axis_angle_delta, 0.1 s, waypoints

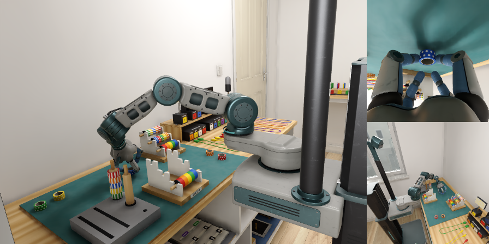R 674 139 835, 28 -51 -81, 90 -15 41, 43, tips 0 -37 157, 35 0 157, 0 25 154, -24 0 154. Base. Camera -181 799 1294, 61 -75 -26, -78 -62 -7

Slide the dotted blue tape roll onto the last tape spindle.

position: -1.5 1.4 5.6; rotation: 0.00 0.00 1.00 9.4; gripper: 2.7; thumb: 0.0 0.8 -0.2; index: -1.1 0.0 -0.4; middle: 0.0 -0.1 0.0; ring: 0.1 0.0 0.0
base: 0.0 0.0 0.0
